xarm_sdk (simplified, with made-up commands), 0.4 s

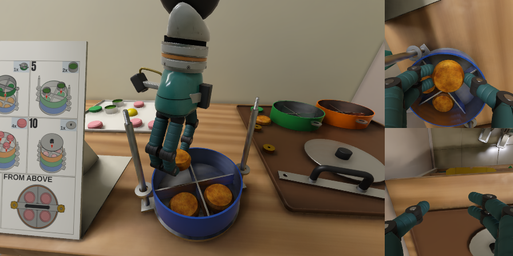R 456 -364 103, -1 0 -100, -33 95 0, 57, tips 0 -38 145, 12 37 146, -12 36 146. L 376 150 79, -6 9 -99, 100 0 -6, 41, tips 0 30 145, 12 -29 146, -12 -29 146. Base. Head 24 30. Camera 191 37 260, 79 35 -50, 41 -91 0
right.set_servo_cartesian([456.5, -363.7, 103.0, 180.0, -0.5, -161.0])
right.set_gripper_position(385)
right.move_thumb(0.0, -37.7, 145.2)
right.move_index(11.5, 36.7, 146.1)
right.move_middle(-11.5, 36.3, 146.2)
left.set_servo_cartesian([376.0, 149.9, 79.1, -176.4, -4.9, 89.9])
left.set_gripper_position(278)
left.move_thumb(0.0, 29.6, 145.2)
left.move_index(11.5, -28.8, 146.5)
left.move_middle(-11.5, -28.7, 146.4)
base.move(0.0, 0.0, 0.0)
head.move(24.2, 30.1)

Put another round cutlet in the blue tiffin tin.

right.set_servo_cartesian([456.6, -363.6, 103.2, 180.0, -0.5, -161.0])
right.set_gripper_position(389)
right.move_thumb(0.0, -38.1, 145.2)
right.move_index(11.5, 37.0, 146.1)
right.move_middle(-11.5, 36.6, 146.2)
left.set_servo_cartesian([375.4, 152.7, 56.6, -176.6, -4.5, 89.9])
left.set_gripper_position(179)
left.move_thumb(0.0, 21.4, 142.9)
left.move_index(11.5, -21.8, 144.6)
left.move_middle(-11.5, -22.8, 144.5)
base.move(-0.1, 0.1, 0.0)
head.move(24.1, 30.0)
